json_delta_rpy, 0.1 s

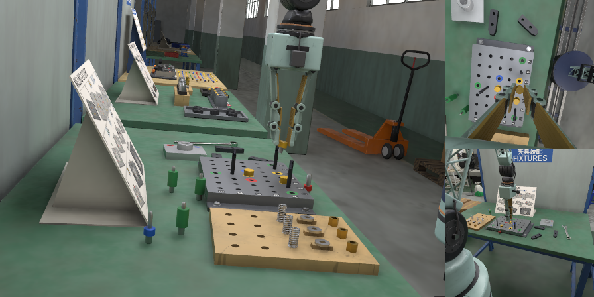R 649 76 121, -1 2 -100, -100 0 1, 23. Camera 944 1317 351, -12 -97 -22, -99 10 10

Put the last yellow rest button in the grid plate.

{"arm": {"position": {"x": 0.4, "y": -0.5, "z": -14.6}, "grip": 0.10}}
